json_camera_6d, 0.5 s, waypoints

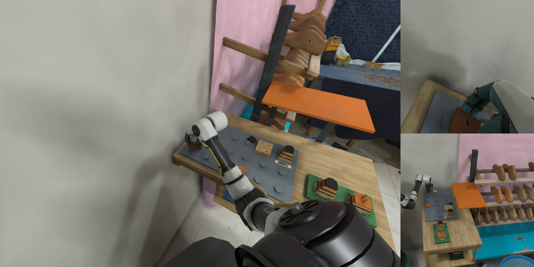R -29 57 777, 0 72 69, -74 -46 49, 45, tips 15 16 124, 24 77 126, 7 77 125, -10 41 57, -22 42 51. Base. Head -31 44. Camera 624, 0 -72 -69
{"arm": {"position": [-0.029, 0.057, 0.777], "rotation": [-0.671, 0.514, -0.534, -0.741, -0.463, 0.486], "gripper": 0.045, "thumb": [0.015, 0.016, 0.124], "index": [0.024, 0.077, 0.126], "middle": [0.007, 0.077, 0.125], "ring": [-0.010, 0.041, 0.057], "little": [-0.022, 0.042, 0.051]}, "base": [0.000, 0.000, 0.000], "head": [-0.549, 0.760]}

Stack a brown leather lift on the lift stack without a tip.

{"arm": {"position": [0.056, 0.040, 0.794], "rotation": [-0.284, 0.663, -0.693, -0.959, -0.195, 0.206], "gripper": 0.031, "thumb": [0.016, 0.028, 0.123], "index": [0.023, 0.070, 0.124], "middle": [0.006, 0.071, 0.124], "ring": [-0.010, 0.042, 0.056], "little": [-0.021, 0.042, 0.050]}, "base": [0.000, 0.000, 0.000], "head": [-0.549, 0.760]}
